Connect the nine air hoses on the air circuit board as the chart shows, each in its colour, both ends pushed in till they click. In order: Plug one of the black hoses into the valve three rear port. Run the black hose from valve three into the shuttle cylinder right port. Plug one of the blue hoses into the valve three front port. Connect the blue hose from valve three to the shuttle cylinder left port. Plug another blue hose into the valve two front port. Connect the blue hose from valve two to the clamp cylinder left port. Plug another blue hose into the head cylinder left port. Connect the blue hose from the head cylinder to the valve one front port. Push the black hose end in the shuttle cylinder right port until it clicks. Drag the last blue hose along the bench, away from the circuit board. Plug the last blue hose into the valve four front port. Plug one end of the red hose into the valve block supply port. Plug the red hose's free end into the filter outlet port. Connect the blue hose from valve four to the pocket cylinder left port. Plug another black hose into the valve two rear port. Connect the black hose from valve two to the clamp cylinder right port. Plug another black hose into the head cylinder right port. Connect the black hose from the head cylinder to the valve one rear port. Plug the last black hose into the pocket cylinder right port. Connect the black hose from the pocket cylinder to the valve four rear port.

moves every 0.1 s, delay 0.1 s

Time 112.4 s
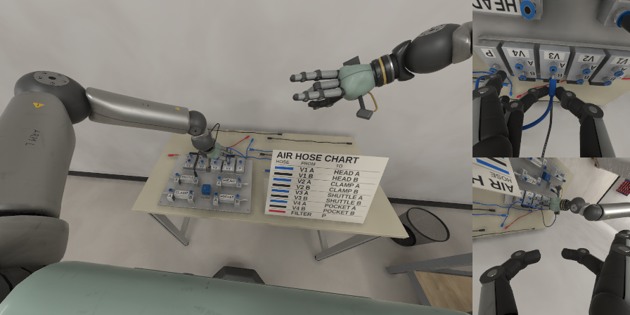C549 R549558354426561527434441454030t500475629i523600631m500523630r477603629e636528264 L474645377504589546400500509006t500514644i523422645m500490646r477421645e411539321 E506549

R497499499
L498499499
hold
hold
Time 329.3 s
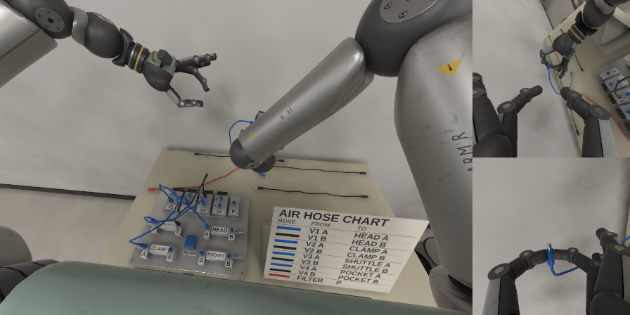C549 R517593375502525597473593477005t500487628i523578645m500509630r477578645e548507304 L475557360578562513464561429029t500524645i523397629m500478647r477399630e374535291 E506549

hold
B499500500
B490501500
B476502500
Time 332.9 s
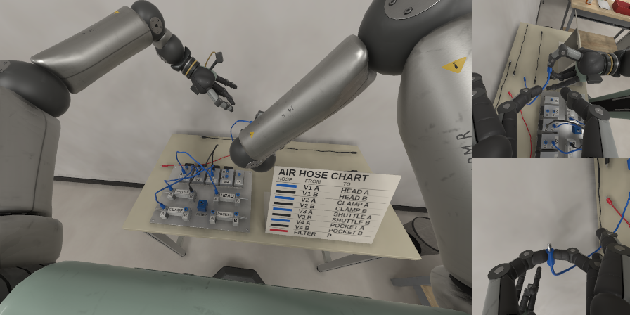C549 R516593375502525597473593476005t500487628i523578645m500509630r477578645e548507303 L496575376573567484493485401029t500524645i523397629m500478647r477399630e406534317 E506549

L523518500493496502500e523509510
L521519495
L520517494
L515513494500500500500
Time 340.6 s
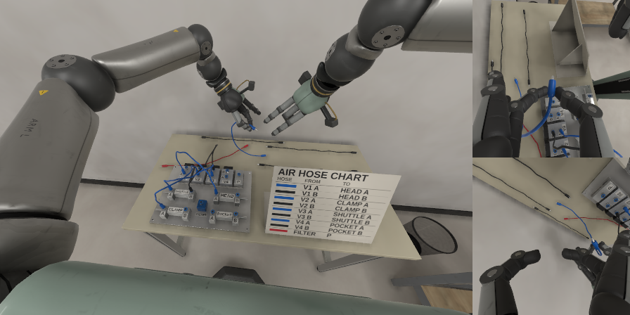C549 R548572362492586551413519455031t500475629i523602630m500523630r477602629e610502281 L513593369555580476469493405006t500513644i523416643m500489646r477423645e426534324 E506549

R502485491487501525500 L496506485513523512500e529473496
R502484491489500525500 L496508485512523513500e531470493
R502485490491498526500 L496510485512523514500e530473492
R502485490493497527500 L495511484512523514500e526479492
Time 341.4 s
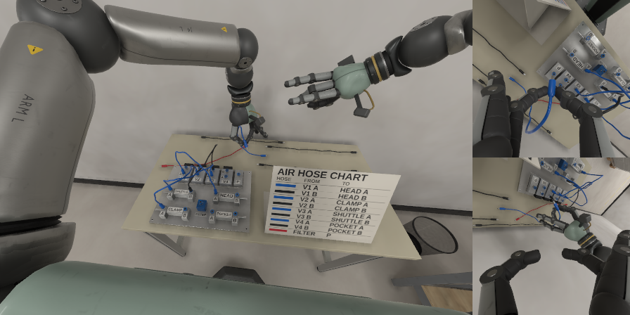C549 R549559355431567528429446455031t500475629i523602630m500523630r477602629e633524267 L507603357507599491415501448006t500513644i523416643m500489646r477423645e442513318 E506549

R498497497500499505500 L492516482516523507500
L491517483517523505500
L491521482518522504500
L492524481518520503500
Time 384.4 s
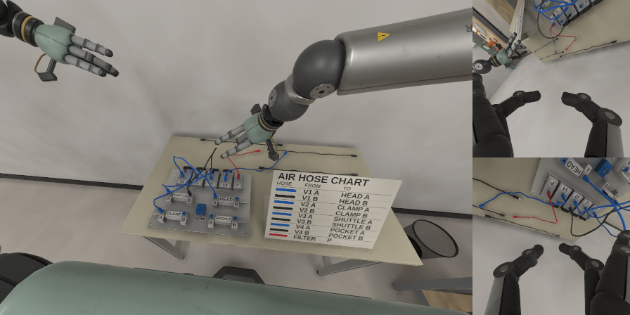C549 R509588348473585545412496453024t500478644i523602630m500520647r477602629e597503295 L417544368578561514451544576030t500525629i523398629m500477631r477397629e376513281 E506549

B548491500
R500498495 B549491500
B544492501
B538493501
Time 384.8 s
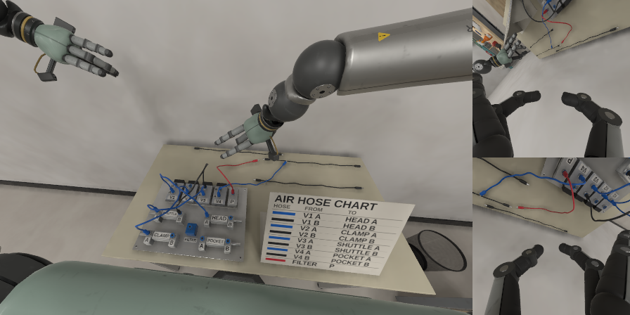C549 R509589347472585544412496453024t500478644i523602630m500520647r477602629e596503292 L416545367578562513451544575030t500525629i523398629m500477631r477397629e375512278 E506549

B531494500
B521496499
B511498500
hold
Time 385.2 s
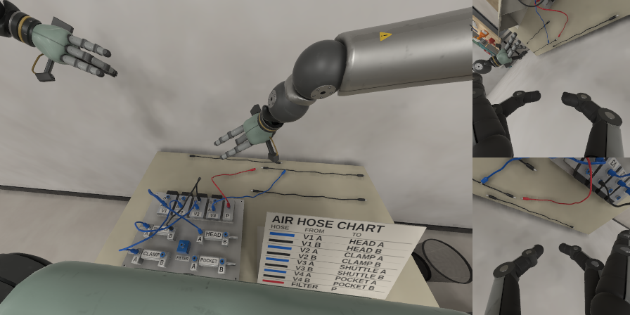C549 R508589346472586544412496453024t500478644i523602630m500520647r477602629e596503291 L416545366578562513452545575030t500525629i523398629m500477631r477397629e374512277 E506549

hold
hold
hold
hold
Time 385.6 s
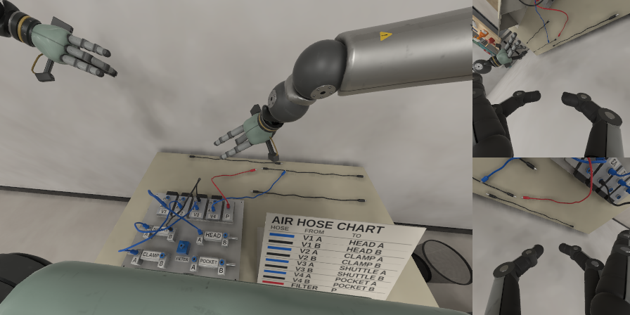C549 R509588347473585544412496453024t500478644i523602630m500520647r477602629e596503293 L416544366578561514452544576030t500525629i523398629m500477631r477397629e375513279 E506549

hold
hold
hold
hold
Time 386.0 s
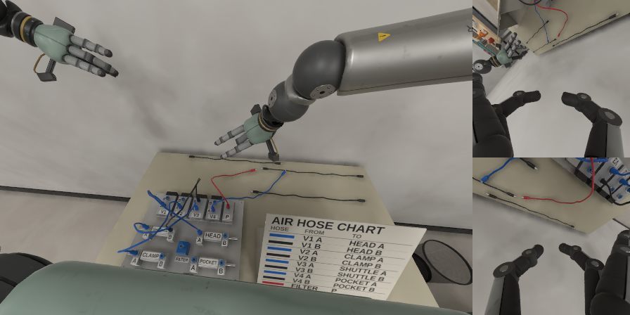C549 R509589347472586544412496453024t500478644i523602630m500520647r477602629e596503292 L416545367578562513452544575030t500525629i523398629m500477631r477397629e375512278 E506549

R503497494499502502500t500499500m500501500 L505503498502502502500m500501500
R507495489496505505500t500497500m500503500 L512508500504505505500
R512491482493510510500 L521516501508509510500t500497499i500502502m500505498r500502502
R516487476490513514500 L529522502512512514500t500499500i500499500m500501500r500500501
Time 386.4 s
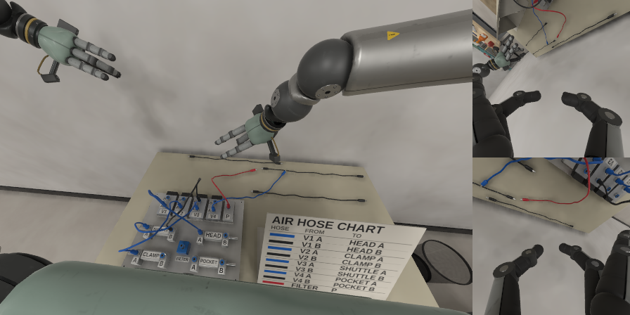C549 R510588345471586543411492456026t500477644i523602630m500521647r477602629e599503292 L418547367576564513453541578029t500525629i523398629m500477631r477397629e375513279 E506549

R519484474488515516500 L533526501513515516500t500498499i500500501m500503499e506501511
R521482475487517517500 L535528501514517517500t500496498i500504503m500506498r500503503e509500515
R521482482486518517500 L535529502514519517500t500501500i500501500m500500501r500501500e512500518
R521483490485518517500 L534530502513520516500t500498499i500501501m500504499r500501500
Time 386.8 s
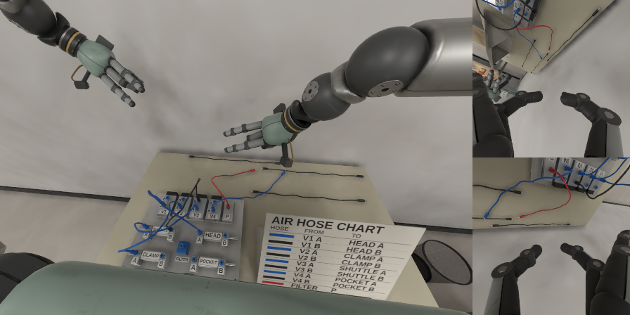C549 R517582335460584536408465480030t500475645i523602630m500523647r477602629e614508282 L431559368562578510466515593024t500523628i523399630m500481630r477398630e377513283 E506549

R521483498485517517500 L533530503512520515500t500501501i500497497m500497502r500497497
R522483502485517517500 L533530503512521515500t500500501e519498521
R523483502485517516500 L533528502511521514500m500497501r500496496e521499523
R523483503485517516500 L533528501510522513500r500496496
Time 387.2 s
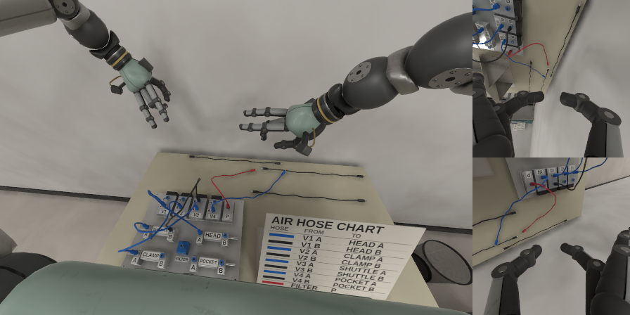C549 R526574333448580530420442514030t500475645i523602630m500523647r477602629e628516272 L445572370546589509496492600023t500522629i523399630m500481630r477401633e383512291 E506549

R523482507485517516500 L533528501510523513500i500499500
R523483512485516515500 L532529502510523512500
R524483520485516515500 L532529502509524511500r500496496
R524483528485516515500e504508497 L531529503508525511500
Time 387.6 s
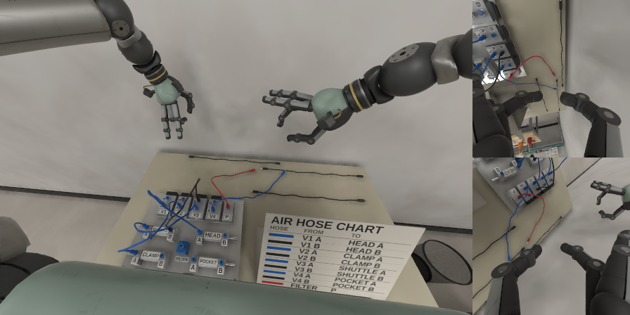C549 R536567337437573526443433547030t500475645i523602630m500523647r477602629e635524264 L459586371531595509532481593025t500522629i523396628m500480631r477401633e394510300 E506549

R523484532486515515500e500506503 L531530503508526511500
R520486531488513513500e498504507 L531529502508525510500e534507522
R515490523491509509500 L531529501507525509500r500496496
R509493514494506506500 L531530501506526509500
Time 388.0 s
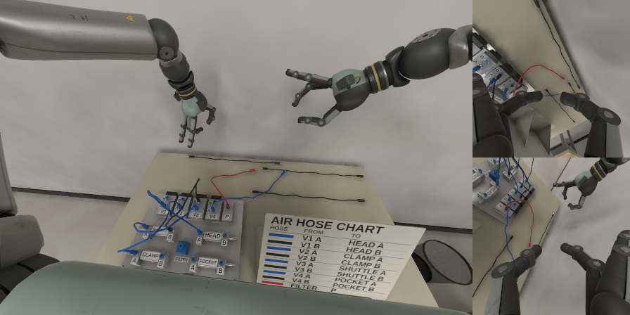C549 R545560350428564527470436571030t500475645i523602630m500523647r477602629e636527263 L472599373519598510568480571025t500522629i523397629m500480631r477402633e408510309 E506549

R503496506 L530529502506526508500
L531529501506527508500e537513517
L531529502506527507500r500496496e535518516
L531530502506527506500e536518514
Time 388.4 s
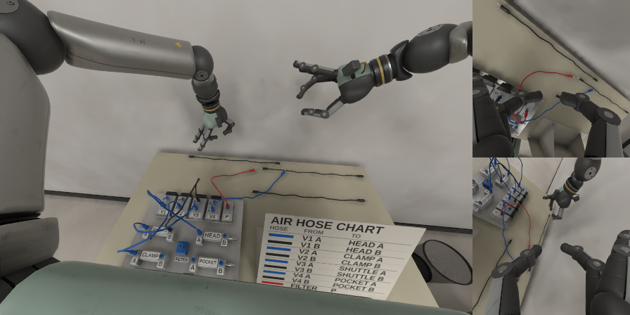C549 R548558354426561527477439576030t500475645i523602630m500523647r477602629e635527265 L485612374511599513592485537025t500522629i523397629m500480631r477402633e424513317 E506549

L530530503506527506500e537517511
L530529502506527506500r500493494e534522511
R499499498 L530529502505527505500e532523509
L529529502505526505500r500496496e532526508
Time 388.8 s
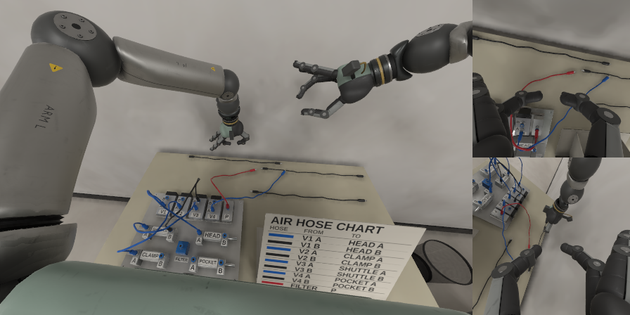C549 R548558354426561527477439576030t500475645i523602630m500523647r477602629e635527264 L500626375507598517600494496025t500522629i523397629m500480631r477402633e439521322 E506549

L529530502505527504500e530527506
L530531502505527504500e527531505
L528532502505525503500r500497497e526532504
L524534501504522502500r500496496
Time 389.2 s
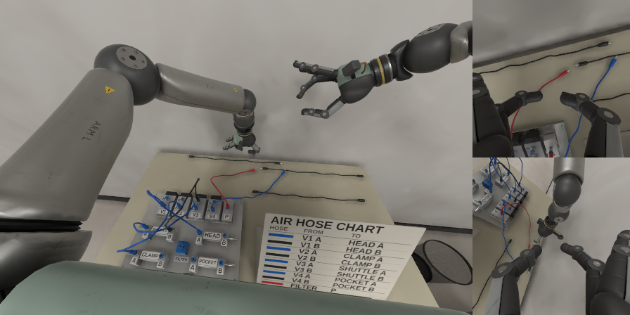C549 R548558354426561527477439576030t500475645i523602630m500523647r477602629e635527264 L511637377508598520592501461025t500522629i523397629m500480631r477400632e451532325 E506549

L516532501503515501500r500496496
L509530500502509501500r500496496
L503522499502504500500r500496496
L499514499r500496496
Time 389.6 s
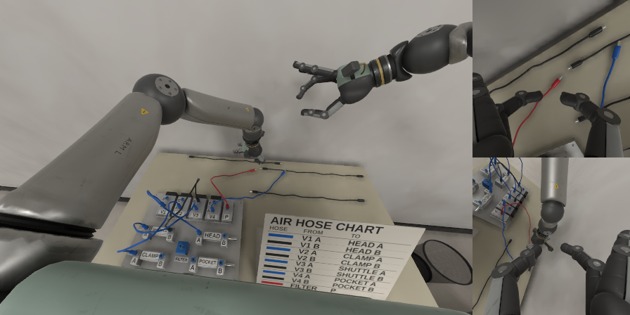C549 R548558354426561527477439576030t500475645i523602630m500523647r477602629e635527264 L521654378510597522577506436025t500522629i523397629m500480631r477401633e460543325 E506549

L498506499
hold
hold
Lr500496496
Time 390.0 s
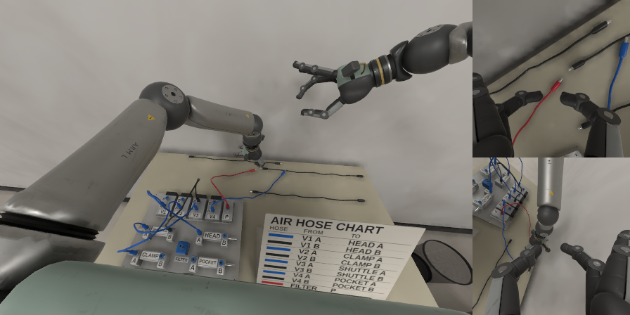C549 R548558354426561527477439576030t500475645i523602630m500523647r477602629e635527264 L522658378511597523576507435025t500522629i523397629m500480631r477402633e461546325 E506549

hold
hold
R497499499 L498499499
R496499499 L496499499r500496496
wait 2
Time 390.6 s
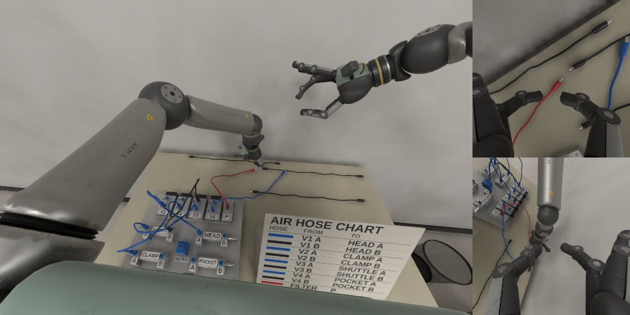C549 R547558354426561527477439576030t500475645i523602630m500523647r477602629e635527265 L521658378511597523576507435025t500522629i523397629m500480631r477402633e460546325 E506549

hold
Lr500496496
L500504498
L501510497
L502518496
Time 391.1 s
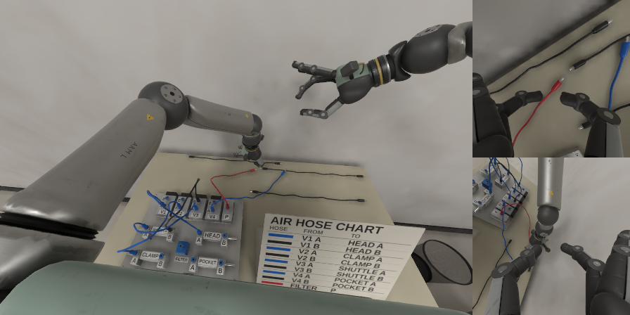C549 R547558354426561527477439576030t500475645i523602630m500523647r477602629e635527265 L521658378511597523576507435025t500522629i523397629m500480631r477402633e460546325 E506549

L503523495r500496496e505527499
L502524495500499500500e505527498
L500522496e507524498
R498498499 L500516498e507516497
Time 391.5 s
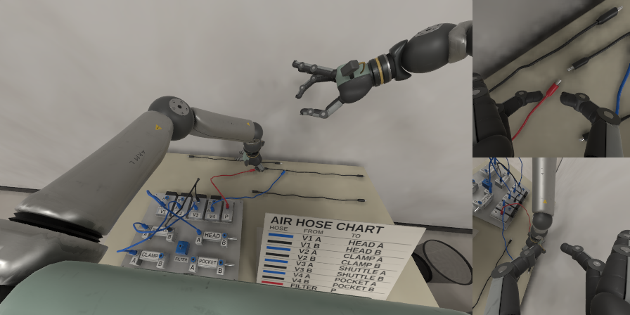C549 R547558354426561527477439576030t500475645i523602630m500523647r477602629e635527265 L523667376511597522576506436025t500522629i523397629m500480631r477402634e462554325 E506549

L499514498r500496496
L499510499
L499506498t500498500m500502500r500495495
L499502499t500495500m500505500
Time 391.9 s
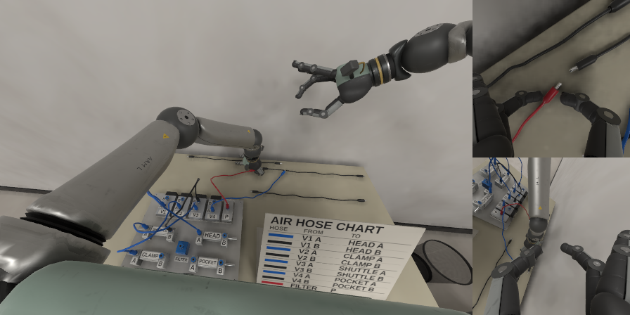C549 R547558354426561527477439576030t500475645i523602630m500523647r477602629e635527265 L523674376511597522577506436025t500522629i523397629m500480631r477403634e464560324 E506549

L498501499
Lt500496500m500505500
L498500499t500497500m500505500
Lt500497500m500502500
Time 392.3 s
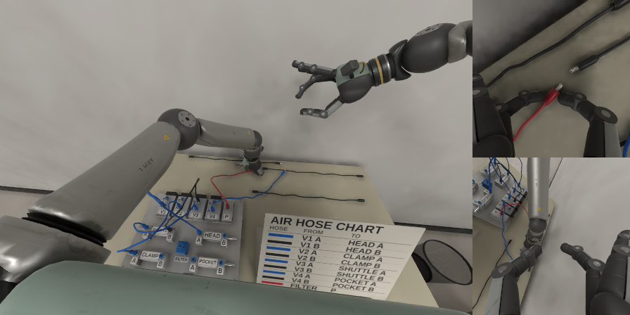C549 R547558354426561527477439576030t500475645i523602630m500523647r477602629e635527265 L523675376511597523577506436016t500518629i523397629m500484631r477402633e464560324 E506549

Lt500496497i500501501m500509495r500496497
Lt500491494i500504504m500517489r500499499
Lt500487491i500508506m500523484r500503502
Lt500491494i500508506m500514492r500507505
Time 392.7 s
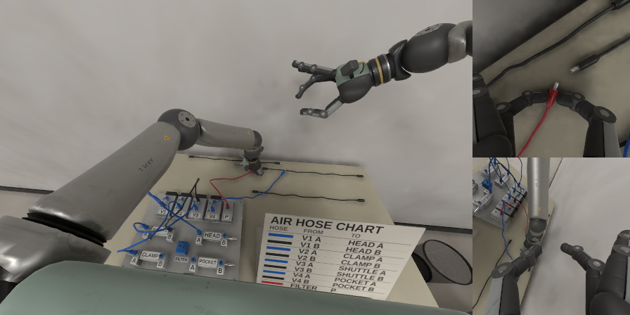C549 R547558354426561527477439576030t500475645i523602630m500523647r477602629e635527265 L523675376511597523577506436008t500516628i523398630m500490628r477401632e464561324 E506549

Lt500492497i500506505m500510496
Lt500493497i500507505r500507505
Lt500491496m500512494
L500500498500500500500t500490494i500507504m500515491r500507504
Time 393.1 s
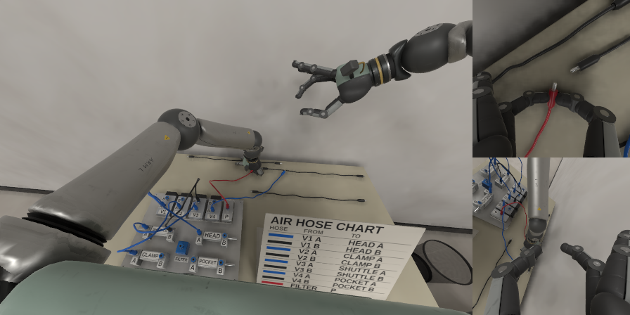C549 R547558354426561527477439576030t500475645i523602630m500523647r477602629e635527265 L523675376511597523577507436006t500514628i523406637m500490629r477405635e464561324 E506549

Lt500489493i500506504m500517489r500507504
Lt500487492i500507504m500520487r500507504
Li500506503m500521486
Lt500485491i500503502m500523484r500507504
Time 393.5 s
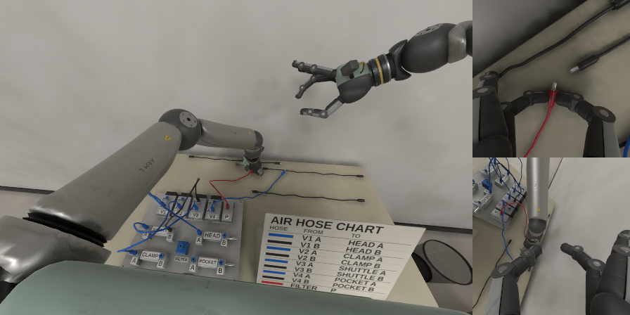C549 R547558354426561527477439576030t500475645i523602630m500523647r477602629e635527265 L523675376510597523577507436006t500514628i523414641m500491629r477407636e465560324 E506549

Li500504502
hold
Lt500485491i500502501r500506504
Li500503501
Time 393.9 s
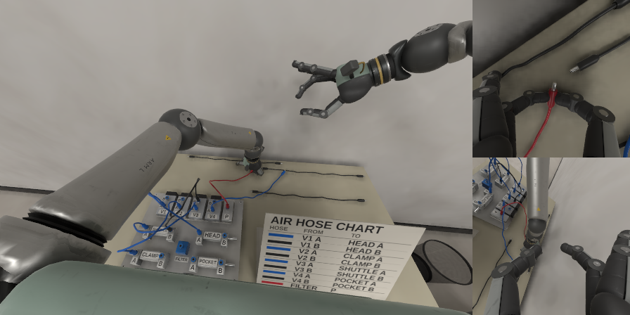C549 R547558354426561527477439576030t500475645i523602630m500523647r477602629e635527265 L523675376510597523577508436005t500514628i523416643m500491629r477409637e465560324 E506549

L499499498
L499496497
L499490495i500504502m500524483r500507504
L498483491i500504502r500507504
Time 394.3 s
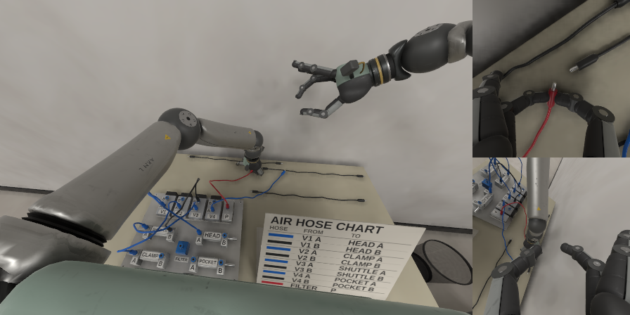C549 R547558354426561527477439576030t500475645i523602630m500523647r477602629e635527265 L523674376510597523576508436005t500513628i523418643m500490630r477410638e465560324 E506549

L498476484t500487492i500504502m500521486r500507504
L498470479500499499500t500490495i500504502m500516491r500506503
L496467478500497499500t500493497m500512494r500506503
L496467480501492499500t500492495i500501500m500514492r500505503
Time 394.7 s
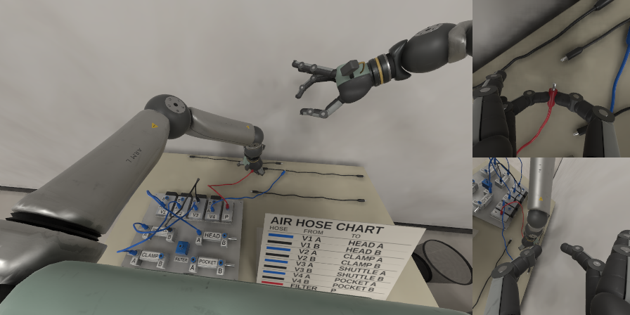C549 R547558354426561527477439576030t500475645i523602630m500523647r477602629e635527265 L523665370511597523577507436005t500514628i523422645m500491630r477419643e459551325 E506549

L496468487503485498500t500490494m500516490r500503502
L496468494505480497500t500488493i500499499m500519488r500501501
L495469500506476497500t500486491m500521485
L495470502506474496500t500485490m500523483
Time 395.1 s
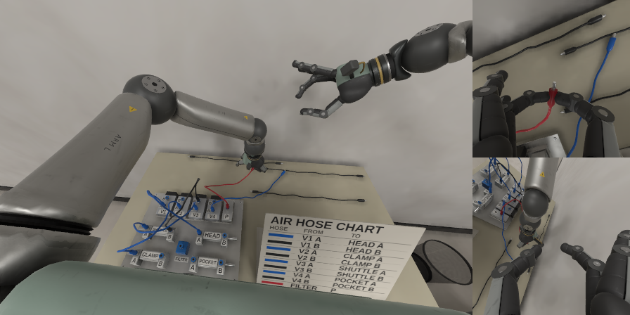C549 R547558354426561527477439576030t500475645i523602630m500523647r477602629e635527265 L521651364508595530588507454005t500514629i523424646m500491631r477423646e454542326 E506549

L495468502508473493500t500484490i500499500m500524482
L495467503509473492500
L495467503510473491500
L495468503510474490500
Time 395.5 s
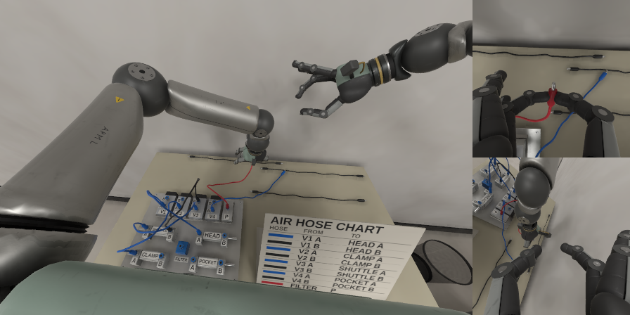C549 R547558354426561527477439576030t500475645i523602630m500523647r477602629e635527265 L519637366503591542600501492005t500513629i523422645m500490631r477422646e452537325 E506549

L495467503511475488500
L495467503512476487500e504480495
L495466503512477486500e510468490
L495467502512478484500e509471490
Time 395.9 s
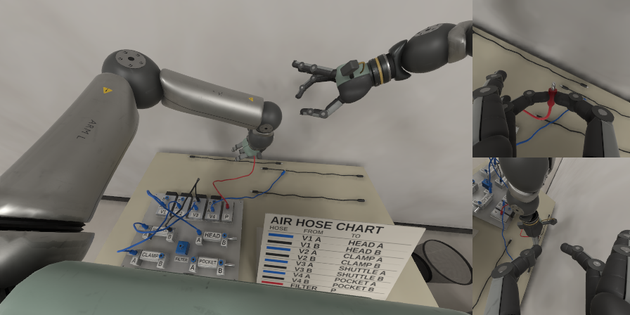C549 R547558354426561527477439576030t500475645i523602630m500523647r477602629e635527265 L517623368499582557594482528005t500513629i523422645m500490631r477422646e452530324 E506549

L495467502513479483500e507473489
L494467503513480482500e507472488
L494467503513482480500e506472487
L494467503514484479500e504476488
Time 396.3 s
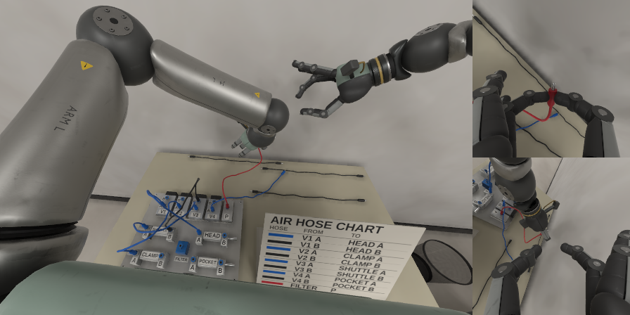C549 R547558354426561527477439576030t500475645i523602630m500523647r477602629e635527265 L515609370498571571574453549005t500513629i523422645m500490631r477422646e455517319 E506549

L494467502514486478500e504478487
L494468502513487477500e499482490
L494467503512488476500e496485492
L493467504512490475500e497483489
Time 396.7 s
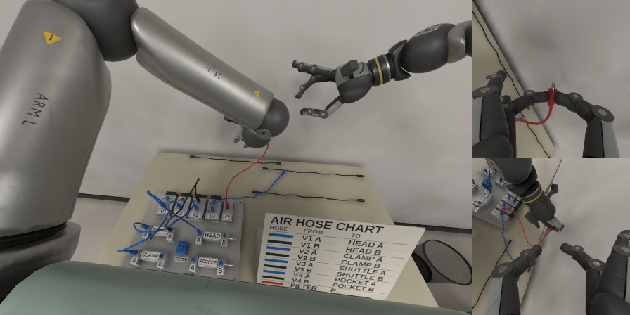C549 R547558354426561527477439576030t500475645i523602630m500523647r477602629e635527265 L514597372501557582546427550005t500513629i523422645m500490631r477422646e456506314 E506549

L493468503512492474500e494485491
L494468502512494473500e489491496
L494470503511496475500e486495499
L494474503509498478500e487497500
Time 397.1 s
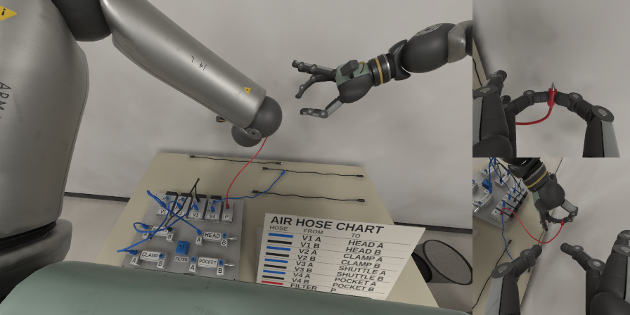C549 R547558354426561527477439576030t500475645i523602630m500523647r477602629e635527265 L511581374509538592503407538005t500513629i523422645m500490631r477422646e453500310 E506549

L495482502506499484500t500486490
L497488500504499490500t500489493i500502500m500519487r500501500
Lt500492495i500503501m500514491r500502501
L499498499501500499500t500493496i500502501m500513492
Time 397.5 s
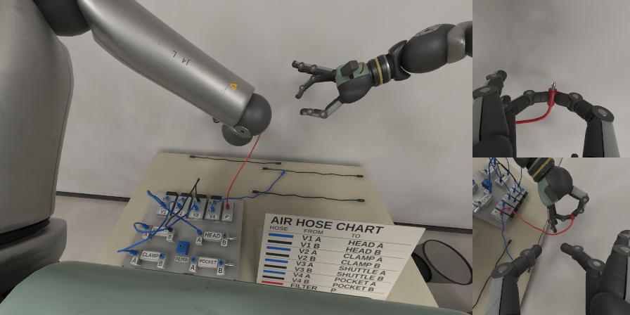C549 R547558354426561527477439576030t500475645i523602630m500523647r477602629e635527265 L510572376515526596479407528005t500513629i523423645m500490631r477423646e449499310 E506549

L499499499i500499500r500501500
Lt500493496r500499499
hold
hold
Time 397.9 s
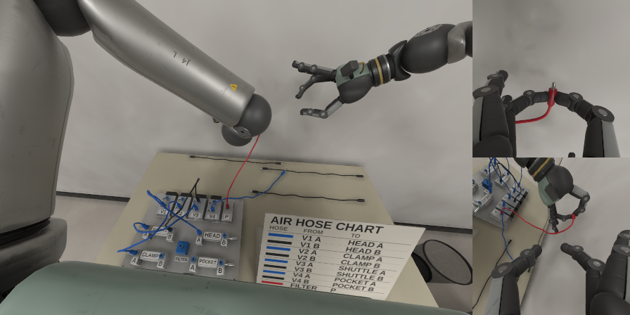C549 R547558354426561527477439576030t500475645i523602630m500523647r477602629e635527265 L510572376515525596478406528005t500513629i523424646m500490631r477424646e448499310 E506549

L498499498
hold
L498499499
hold
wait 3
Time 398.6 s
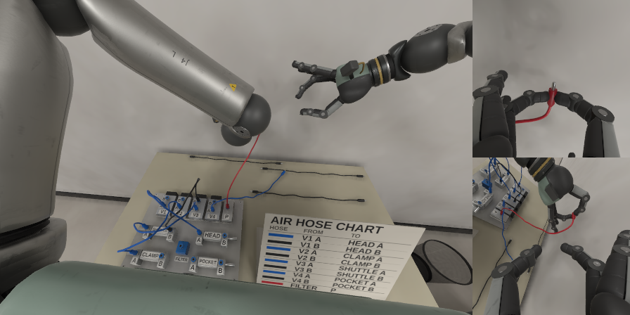C549 R547558354426561527477439576030t500475645i523602630m500523647r477602629e635527265 L510572376515525596478406528005t500513629i523424646m500490631r477423645e448499310 E506549

B498501500
B492505500
B483511500
L497498495500500499500 B474517499
B466522499
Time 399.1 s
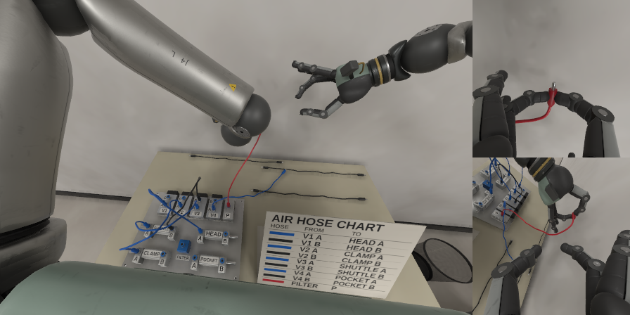C549 R547559354426561527477439576030t500475645i523602630m500523647r477602629e634527263 L509572375515525596478406528005t500513629i523424646m500490631r477423645e447499308 E506549

L496497495 B459526500
B453530500
B449532499
B445535499
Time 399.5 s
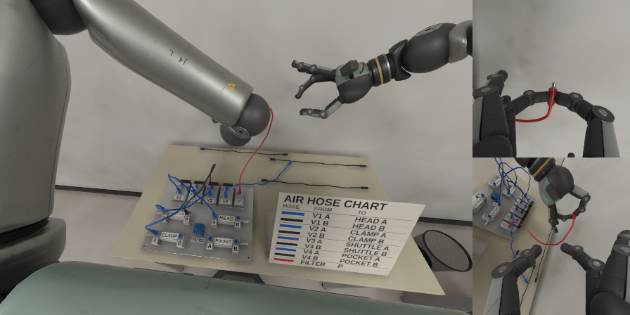C549 R547558354426561527477439575030t500475645i523602630m500523647r477602629e635527265 L509571376515525596477407528005t500513629i523424646m500490631r477423645e448499310 E506549

B444536500
B443537500
B444536499
B445535499
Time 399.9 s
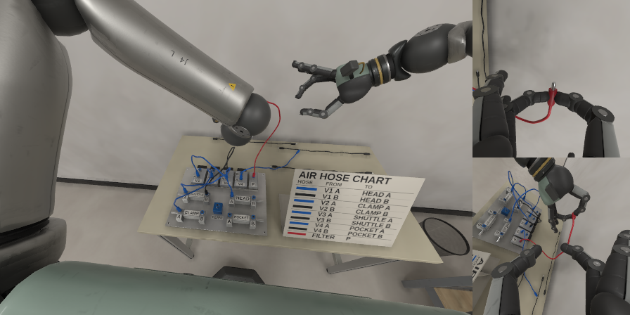C549 R547558354426561527477439576030t500475645i523602630m500523647r477602629e635527265 L510572376515525596477407528005t500514629i523424646m500490631r477423645e448499310 E506549

B448533499
B452530500
B459526500
B465522500
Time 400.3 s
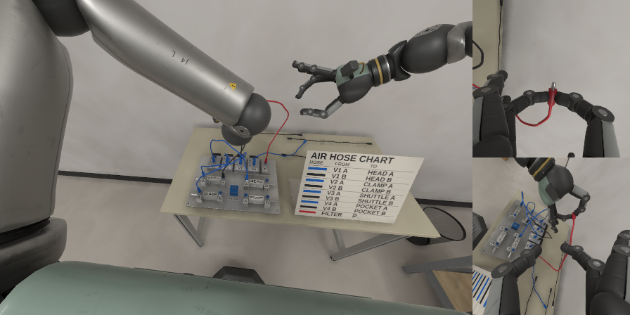C549 R548558355426561527477439576030t500475645i523602630m500523647r477602629e636527266 L510572376515525596477407528005t500514629i523424646m500490631r477423645e449499311 E506549

B473517499
B481512500
B490506500
hold
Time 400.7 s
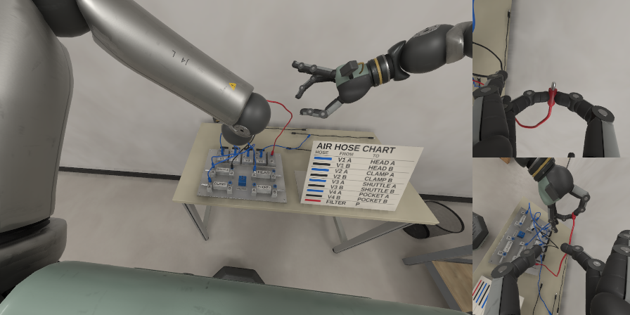C549 R548558355426561527477439576030t500475645i523602630m500523647r477602629e636527267 L510572377515525596477407528005t500514629i523424646m500490631r477423645e449499311 E506549

hold
hold
hold
hold
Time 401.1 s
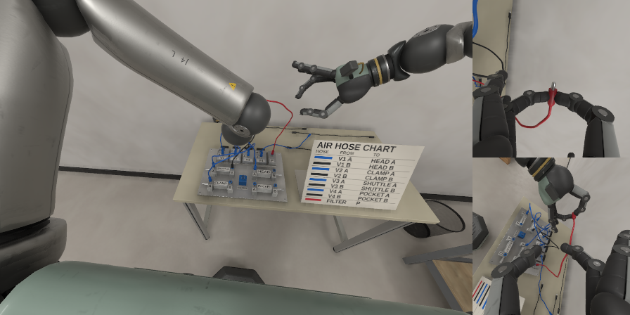C549 R547559355426561527477439576030t500475645i523602630m500523647r477602629e635527265 L510572376515525596478407528005t500514629i523424646m500490631r477423645e448499310 E506549

hold
hold
hold
hold
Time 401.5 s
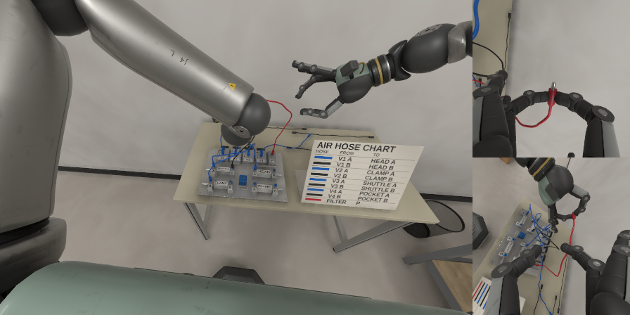C549 R547558354426561527477439576030t500475645i523602630m500523647r477602629e635527265 L510572376515525596477407528005t500514629i523424646m500490631r477423645e448499310 E506549

R499499499 L499499499
hold
hold
R496498501497501500500
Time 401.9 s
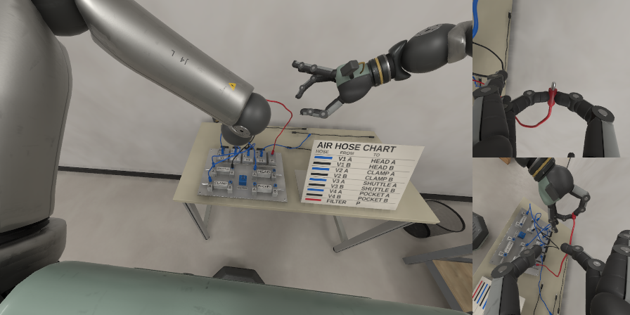C549 R547558354426561527477439576030t500475645i523602630m500523647r477602629e635527265 L510572376515525596477407528005t500514629i523424646m500490631r477423645e448499310 E506549

R494498505494503500500
R491497512488505500500
R488496517483507500500
R484495519479509500500
